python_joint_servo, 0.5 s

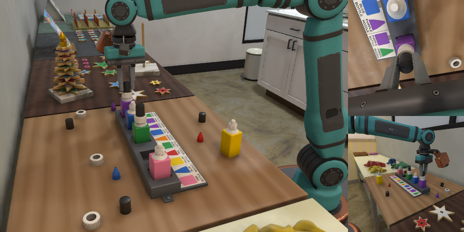R joints 4 9 90 0 81 71, 753 -47 130, 0 0 -100, 97 26 0, 23. Base. Camera 717 821 454, -11 -89 -44, -99 12 2
arm.servo_j([0.070, 0.164, 1.566, 0.005, 1.408, 1.240])
arm.gripper.move(0.023)
base.move(0.000, 0.000, 0.000)

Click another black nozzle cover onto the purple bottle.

arm.servo_j([0.070, 0.166, 1.578, 0.005, 1.395, 1.240])
arm.gripper.move(0.039)
